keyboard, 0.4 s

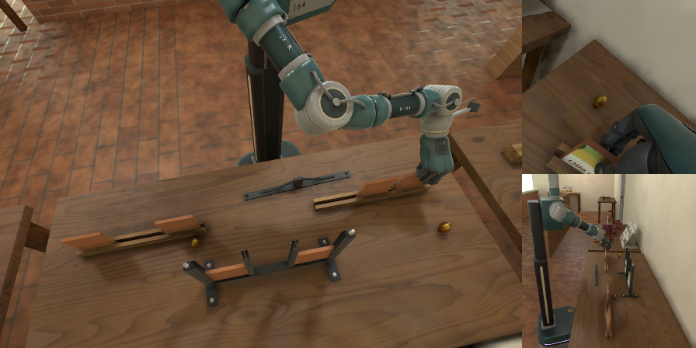R 452 680 378, -1 100 0, 19 0 -98, 6, tips 15 34 125, 24 56 126, 6 56 126, -10 40 66, -21 39 60. Base. Camera 775, -3 87 50, 100 3 0

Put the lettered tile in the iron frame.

> r13 x6 thumb 2 15 -5 index -2 -8 -4 middle 0 -7 -3 ring 0 0 -4 little 1 0 -3
